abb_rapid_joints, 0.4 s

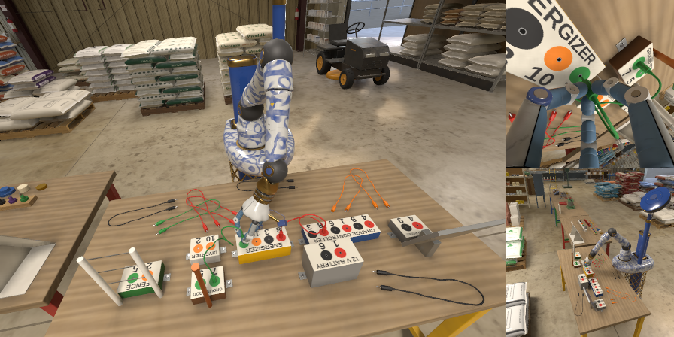R joints -16 40 -18 113 -42 24 108, 529 -105 95, 18 -45 -87, 35 -80 49, 9, tips 0 -12 144, 12 4 145, -12 4 145. Torso joints 581. Base. Camera 997 -111 714, -80 9 -60, 15 99 -6
MoveAbsJ [-16.2,39.9,-18.4,113.3,-42.2,24.1,107.8], vmax, fine, tool0;
g_MoveTo 9.1;
Set_thumb [0.0,-11.9,144.2];
Set_index [12.2,4.4,144.6];
Set_middle [-12.2,4.3,144.7];
Set_torso [580.8];
Set_base [0.0,0.0,0.0];

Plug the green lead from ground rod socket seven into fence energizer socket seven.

MoveAbsJ [-16.7,41.1,-19.0,113.3,-42.5,23.0,108.7], vmax, fine, tool0;
g_MoveTo 0.0;
Set_thumb [0.0,-10.8,144.2];
Set_index [-1.9,2.6,137.7];
Set_middle [2.2,1.2,137.7];
